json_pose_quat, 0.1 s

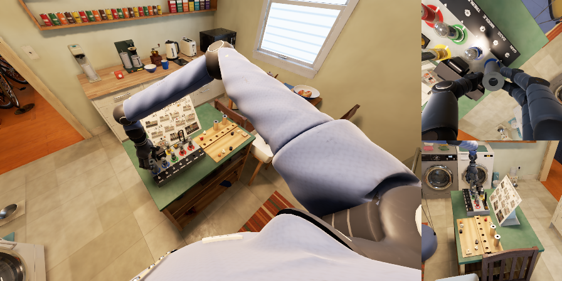R 682 188 999, -1 1 -100, -90 44 1, 31, tips 0 -27 176, 15 26 178, -15 27 177. Base. Head -17 49. Camera 149 -9 1724, 62 -20 -76, -29 -96 1
{"arm": {"position": [0.682, 0.188, 0.999], "rotation": [0.003, 0.528, -0.849, -0.006], "gripper": 0.031, "thumb": [0.000, -0.027, 0.176], "index": [0.015, 0.026, 0.178], "middle": [-0.015, 0.027, 0.177]}, "base": [0.000, 0.000, 0.000], "head": [-0.294, 0.847]}

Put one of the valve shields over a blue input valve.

{"arm": {"position": [0.682, 0.188, 0.996], "gripper": 0.016, "thumb": [0.000, 0.003, 0.163], "index": [0.015, 0.001, 0.169], "middle": [-0.015, 0.003, 0.169]}}
